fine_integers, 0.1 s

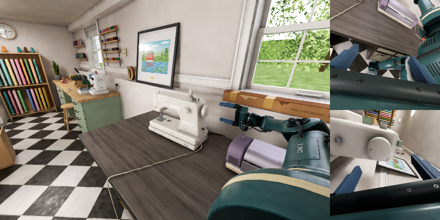R 373 -783 262, 100 9 2, -5 42 90, 110. L 386 80 335, -28 -85 -45, -93 14 33, 110. Camera 96 -65 543, 67 -65 -36, -70 -71 0
37308,-78331,26219,8137,14212,9520,10980,38629,7996,33524,15112,-14287,5399,11000

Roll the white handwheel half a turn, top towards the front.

37426,-78297,26222,8155,14214,9539,10980,38634,8005,33523,15113,-14285,5401,11000
